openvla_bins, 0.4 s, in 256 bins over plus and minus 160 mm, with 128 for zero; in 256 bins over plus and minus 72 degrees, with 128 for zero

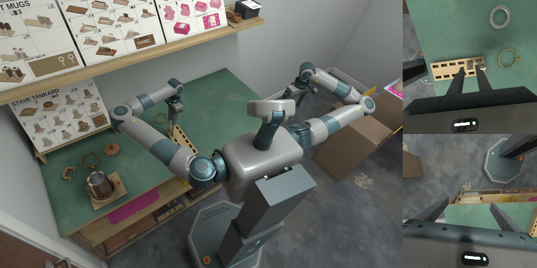R 512 -153 1352, -6 62 78, -91 29 -30, 128. L -178 -80 1403, -15 66 74, -54 -68 50, 33. Base. Camera 1226, 6 -62 -78

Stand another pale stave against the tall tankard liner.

127 128 128 128 128 128 255 128 129 128 128 128 128 66 128 128 128
